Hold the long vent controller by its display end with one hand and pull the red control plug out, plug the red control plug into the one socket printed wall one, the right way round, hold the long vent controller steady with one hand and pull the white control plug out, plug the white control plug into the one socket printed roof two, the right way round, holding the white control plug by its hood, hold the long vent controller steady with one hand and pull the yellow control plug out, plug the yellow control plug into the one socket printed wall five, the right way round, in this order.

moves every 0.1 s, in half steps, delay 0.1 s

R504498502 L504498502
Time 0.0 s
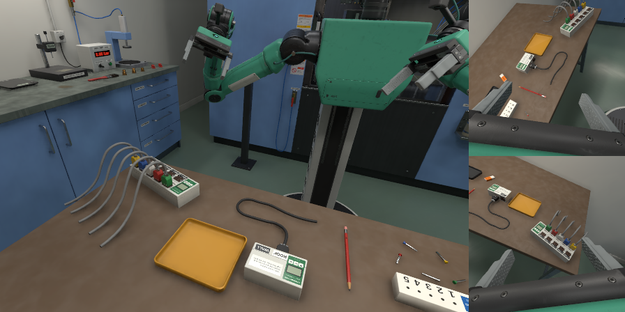C529 R478537446479559422407462496110e481578544 L590533387429567478505535593110e700556387

R504502502 L503502501
R503510501e500512500 L503512501e500514500
R503522501e497524499 L502526503e500528500
R501536502e498536501 L502536503e500540500
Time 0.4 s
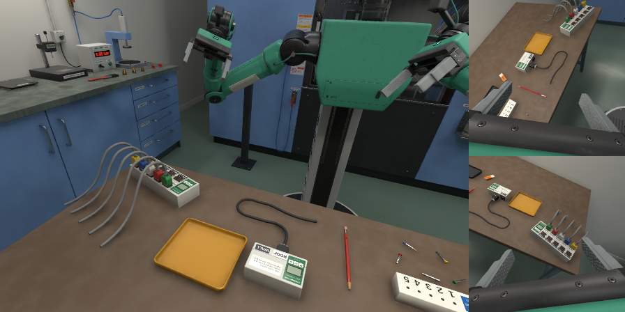C529 R478539446479559422407462496110e481580544 L591535387429567478505535593110e700557387

R501546502e504546502 L503544501e501546502
R504548502e506548501 L503548501e502548503
R504542502e503542501 L503544501e501544502
R504536502e500538500 L504538502e500540500
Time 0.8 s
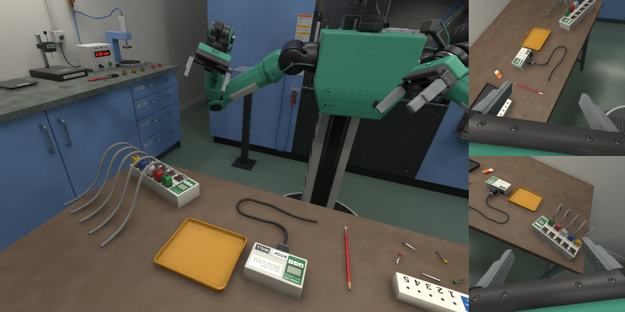C529 R478551446479559422407462496110e482592545 L590546386429567478505535593110e700569388

R501534502e497534499 L502534503e500538500
R501534502e497536499 L501534502e500538500
R503534501e497536499 L503536501e499538498
R504536502e497536499 L504536502e500540500
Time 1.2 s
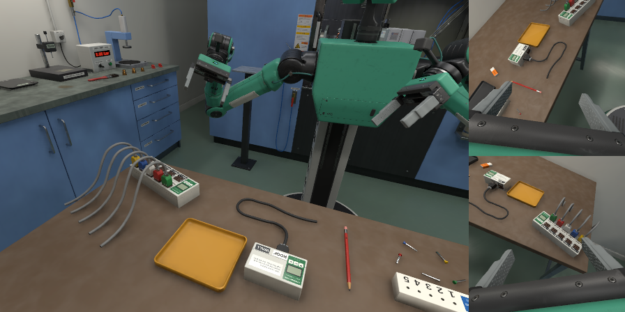C529 R478558446479559422407462496110e482598545 L590554386429567478505535593110e700575388

R504536502e497536499 L504534502e499540498
R504538502e497540499 L501538502e499542498
R501538502e497540499 L501540502e500544500
R501538502e500540500 L503540501e500542500
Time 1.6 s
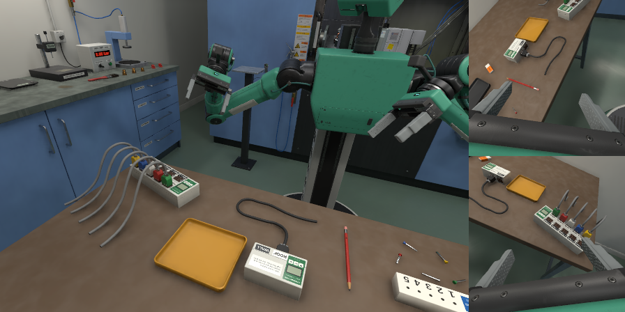C529 R478567446479559422407462496110e482607545 L590562387429567478505535593110e700584388

R503538501e500538500 L504538502e500542500
R503530501e493532497 L504530502e499536498
R503516501e491518496 L501516502e495524496
Re493506497
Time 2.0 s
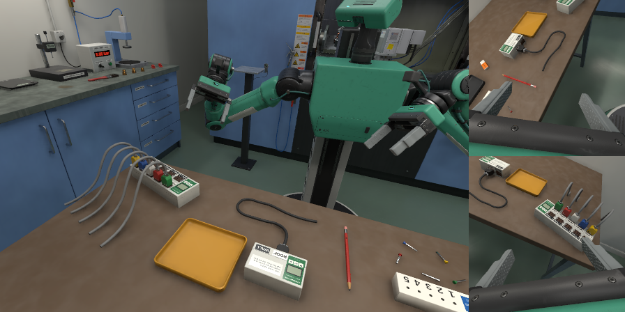C529 R478575446479559422407462496110e481615544 L591570387429567478505535593110e700593388

hold
hold
hold
hold
R485500498502494499500 L479506501503502501500
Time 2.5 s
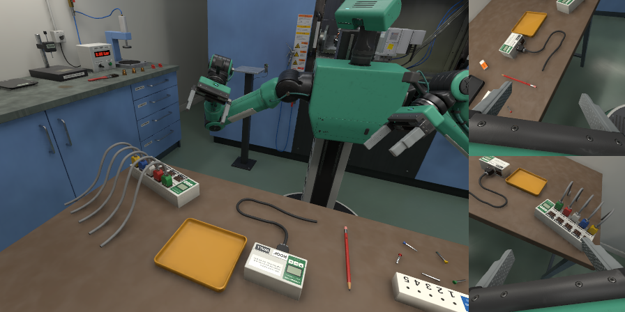C529 R478575446479559422407462496110e481616544 L590570387429567478505535593110e699593387

R465502494505486497500 L453510501506506501500
R445506488509480492500 L428514503510508501500
R435506487511476491500 L417516503511510502500
R438506487509478492500 L422514504509510504500
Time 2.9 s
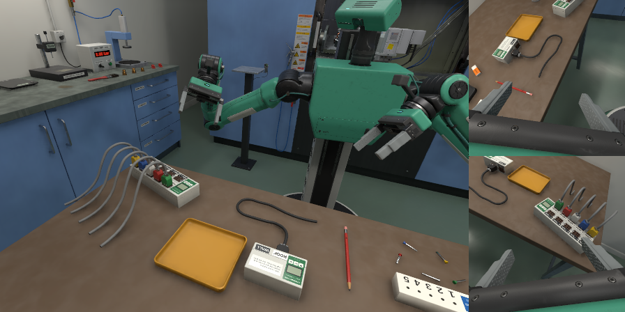C529 R469576444491564424407467483110e478612543 L578573387428568486509530595110e688595386

R445504488508480495500 L434514504509508504500
R448504488508480495500 L438512504509506504500
R446506489509480492500 L437514505508508502500
R449508490507482493500 L432518505508508502500
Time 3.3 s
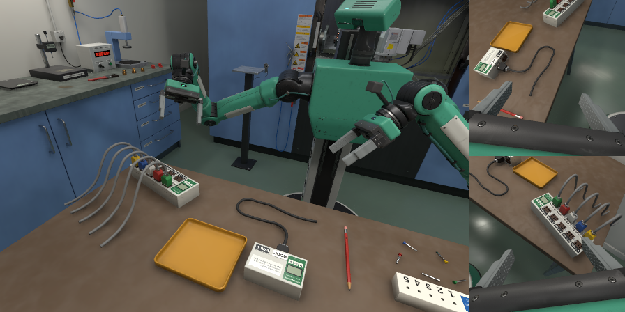C529 R457577441505569427409473468110e475607542 L564576387426567494514524596110e679596386

R453506489507482496500 L430518506509508504500
R453508489508482495500 L436516507509508504500
R451510486508482495500 L440516507508508502500e444510512
R451512486508482495500 L440518507508506502500
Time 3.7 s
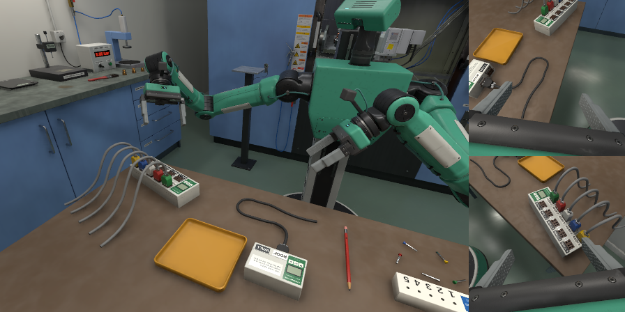C529 R444580438521573435415481451110e468594538 L547580388425566505521516596110e663597388

R454512487508482495500 L440518507508506502500
R458512486507484493500 L442518509508506502500
R461514487507484493500 L441520511508508502500
R464516487507484496500 L441524511508508502500
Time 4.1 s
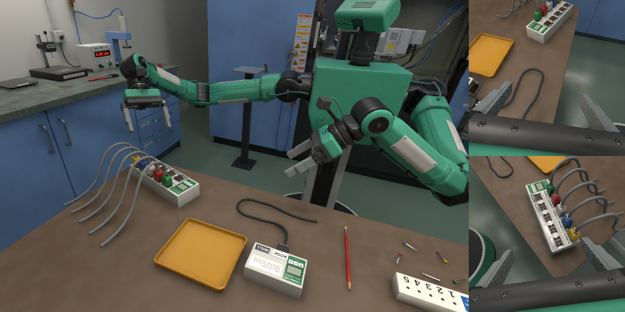C529 R435583434533575442421488440110e465581536 L535584390425565512525511596110e655598391

R462518489507484496500 L441524511508508502500
R465522489507486496500 L442524513509506504500
R470522486507488496500 L446524513509506504500
R481526481507486496500 L451524512508506502500
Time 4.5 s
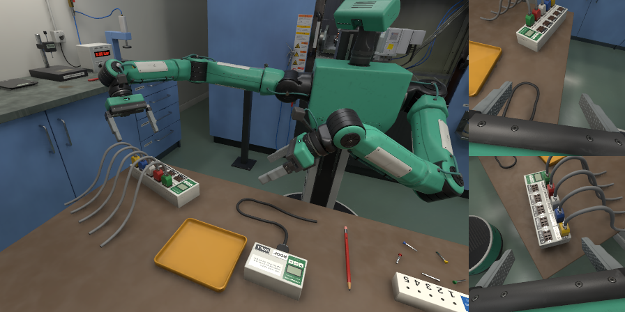C529 R426588431544576453430496429110e463545525 L520591393426563523532503595110e642599396

R490526480505488497500 L457522511506506501500
R497516488502492499500 L475512509
R502504499 L493502504
hold
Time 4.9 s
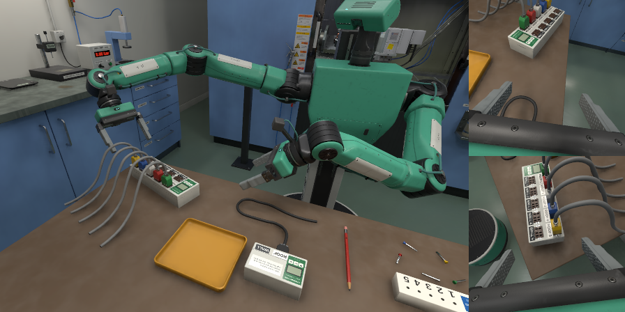C529 R423593427549577458435500424110e463541516 L512595394426562527535500594110e637598398

R505496504
hold
hold
R505496504 L504496502e493506507
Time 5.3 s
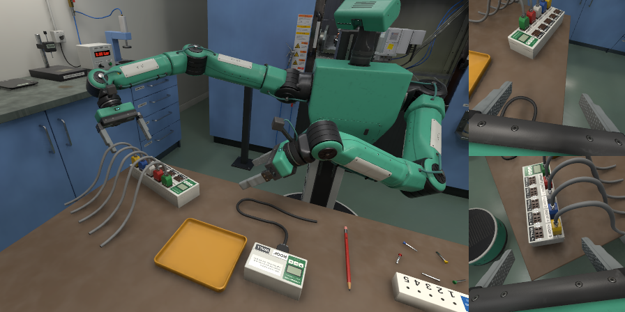C529 R423593427549577458435500424110e463542516 L512595394426562527535500594110e637598398

Le494504506
R505496504
hold
hold
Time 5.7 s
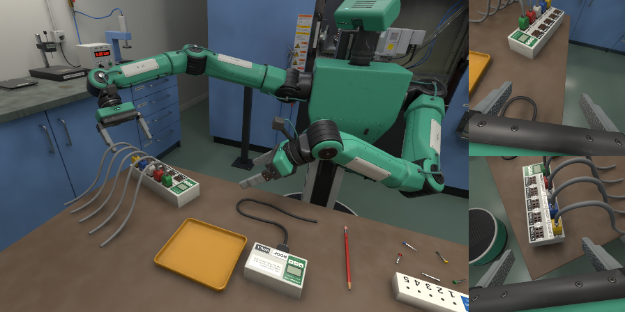C529 R423593427549577458435500424110e463541516 L512594394426562527535500594110e636599399

hold
R514508496500500500494
R525522487
R534536479499500498500
R539544475497498499490
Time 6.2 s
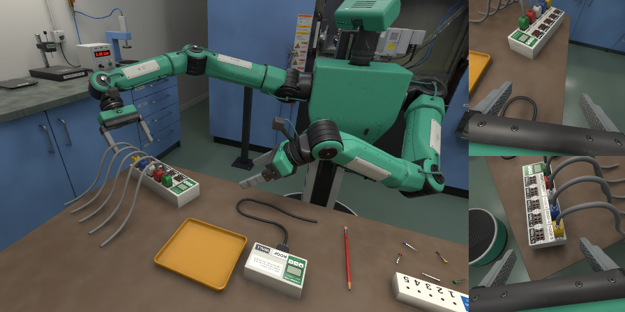C529 R427597425549577458435500424104e463543516 L512594394426562527535500594110e636599399

R537544476
R534540479
R527532483
R522524486
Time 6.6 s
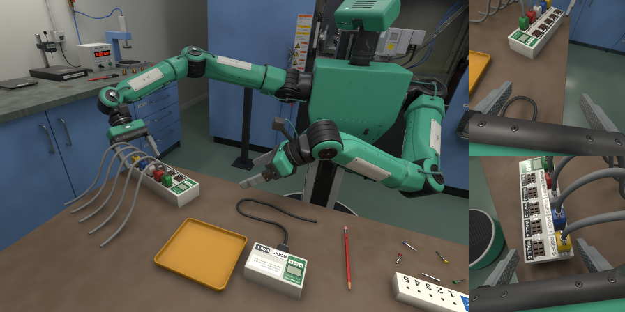C529 R434607419550576458436499423094e462544515 L512594394426562527535500594110e636599399

R513512494
hold
hold
R504496502500500500460
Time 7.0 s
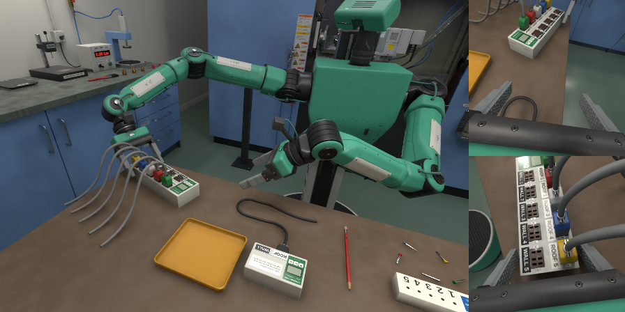C529 R436610417550576458436499423094e462544514 L512594394426562527535500594110e636599399

R503496501500500500460
R503496501500500500460
R502496503500500500490
R502496503500502500490
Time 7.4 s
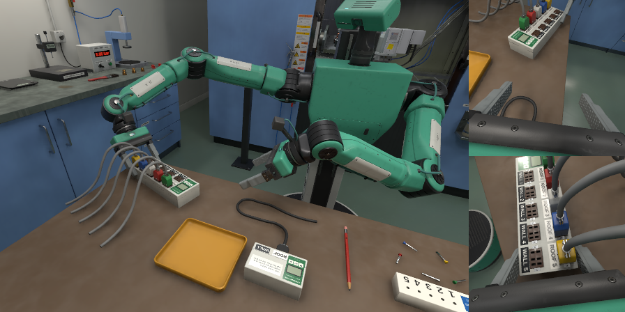C529 R436610417550576458436499423078e462544514 L512594394426562527535500594110e636599399

R504496502500502500490
hold
R503496501500500500500
hold
